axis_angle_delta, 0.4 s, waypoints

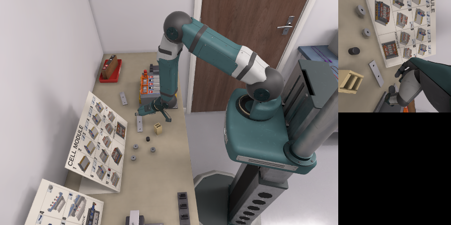R 549 -134 90, 21 -51 -83, 92 38 0, 17, tips 17 25 107, 17 69 108, 6 44 74. Base. Camera 244 579 936, 16 -65 -74, -97 -22 -1

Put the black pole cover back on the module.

position: -2.5 8.7 -5.1; rotation: 0.03 0.03 1.00 9.5; gripper: 1.7; index: 0.0 0.1 0.0; middle: -0.1 0.0 0.0
base: 0.0 0.0 0.0
